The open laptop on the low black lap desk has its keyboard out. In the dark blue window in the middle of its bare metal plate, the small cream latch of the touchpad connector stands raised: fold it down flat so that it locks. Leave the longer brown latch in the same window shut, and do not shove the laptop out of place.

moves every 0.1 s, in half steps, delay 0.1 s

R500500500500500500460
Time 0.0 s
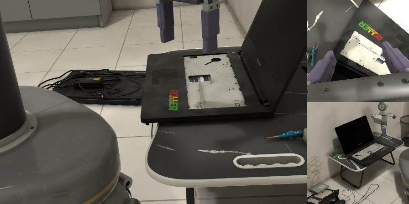C526 R513560433500600500433500574094e509416435

R500502507500504497460
R502504520503512493460
R504508537505520487500
R507512549507528483460
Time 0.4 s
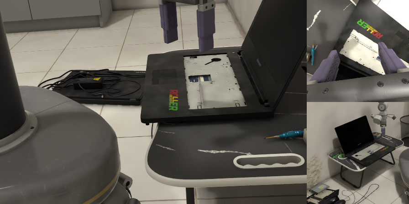C526 R513560436503600501436501577068e509417437

R507516556508534480460
R507518559508536477460
R507520559507536475472
R509522558507536475500
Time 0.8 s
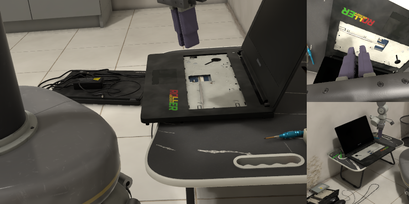C526 R515563446516599504454504589000e507420445

R507524556508536477500
R509526555508536477500
R506528554508536477500
R507530551508536477500
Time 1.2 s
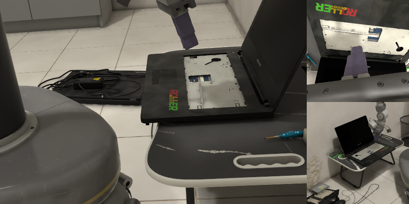C526 R517568456531595503477504597000e503427456

R505530545508532477500
R505528538506528481500
R502524530506522484500
R502518520504518488500
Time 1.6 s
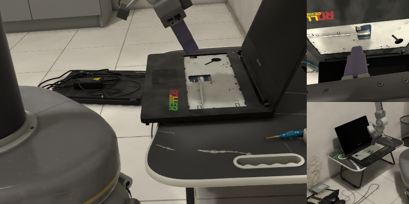C526 R518574464543590500497501600000e497435463

R501510512
R501504504500504497500
hold
hold
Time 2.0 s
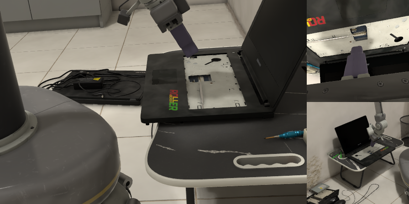C526 R518576466547588498503500600000e494439465

R500502500
R500512500e500512497
R498528501e502528499
R498542501e502542499
R500544500e501544502
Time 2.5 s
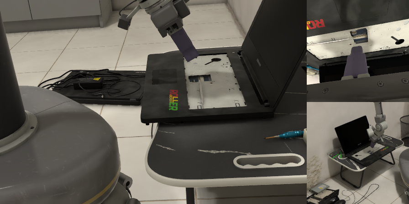C526 R518579466547588498503500600000e494441465

R500534500e500534500
R500518500e500518500
hold
hold
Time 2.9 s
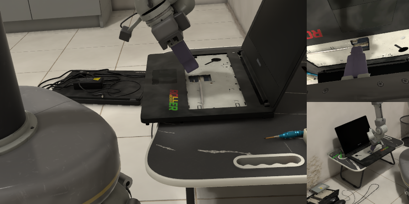C526 R518585466547588498503500600000e494448465

hold
R502502499
R513506501
R523512501
R524516503
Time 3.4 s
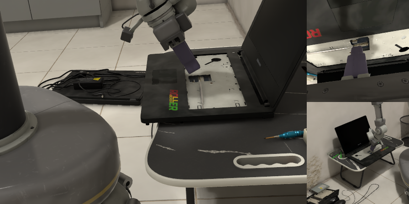C526 R519585466547588498503500600000e494449465

R514518502
R508516501
R503514500
R500510500
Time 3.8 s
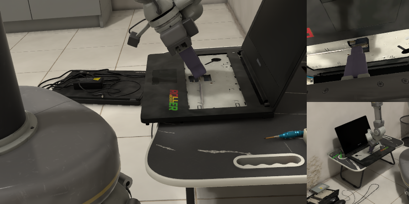C526 R522589467547588498503500600000e492452464

R496506501
R494502499
R493500500
R493500500
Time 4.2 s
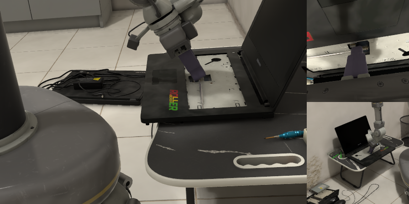C526 R521590467547588498503500600000e491453464

R493502500
R494502499
R494504499
hold
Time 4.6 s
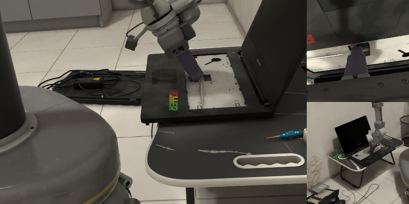C526 R520590467547588498503500600000e491454464

hold
R497492500
R497478500500502500540
R496454501500502500540
R491436501500500500540
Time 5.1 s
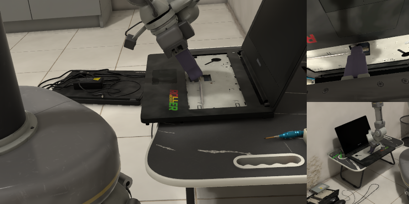C526 R520589467547588498503500600000e492452465

R486426500500500500540
R484424501500500500540
R484434501500500500540
R488452501500500500535
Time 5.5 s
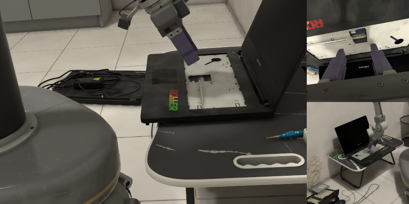C526 R517576467547588498504500600059e497440466

R493474500
R497488500
hold
hold
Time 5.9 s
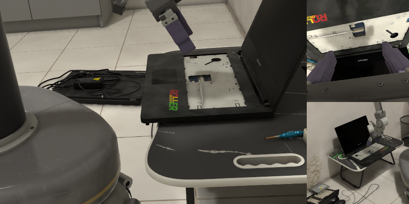C526 R516570467547588498504500600094e499434467

hold
hold
R500500500
hold
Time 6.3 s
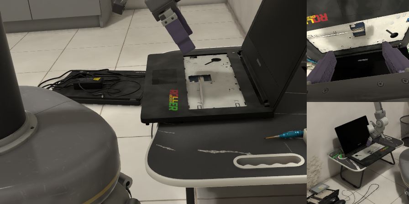C526 R516569467547588498504500600094e499434467

hold
hold
hold
hold
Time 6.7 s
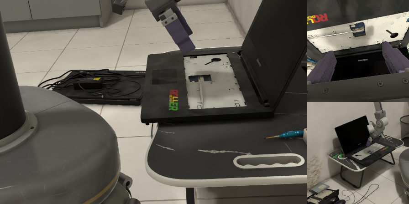C526 R516570467547588498504500600094e499434467

done
